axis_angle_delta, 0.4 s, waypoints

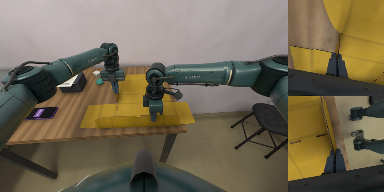R 408 -42 58, -13 0 -99, -99 -4 13, 3. L 573 149 64, -20 -1 -98, 4 -100 1, 2. Base. Head 0 44. Camera 110 0 477, 72 0 -69, 0 -100 0

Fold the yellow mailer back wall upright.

right position: -0.9 0.0 -0.3; rotation: 0.03 -1.00 0.07 7.5; gripper: 0.0
left position: -1.4 0.1 0.5; rotation: 0.05 -1.00 0.00 13.2; gripper: 0.0
base: 0.0 0.0 0.0
